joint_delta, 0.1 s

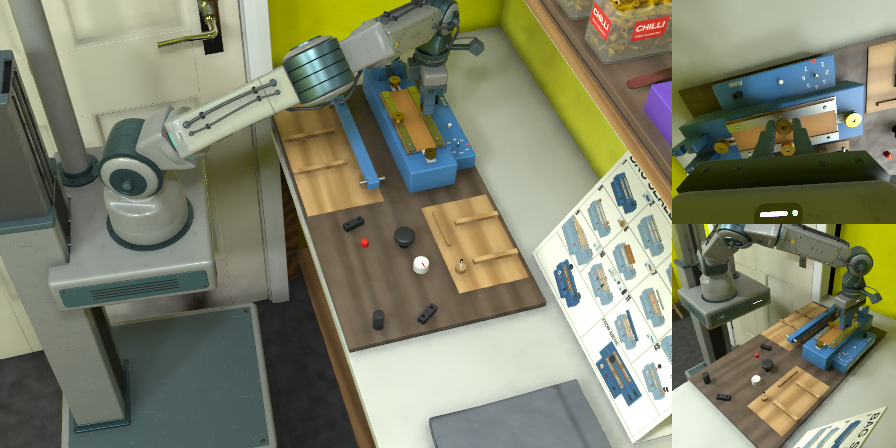R joints 15 56 58 78 -47 72 -131, 640 169 126, -1 0 -100, -5 -100 0, 24. Torso joints 468. Camera 217 -1179 1383, 11 64 -76, 98 -17 0

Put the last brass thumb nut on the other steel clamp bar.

R491508500495489496477477
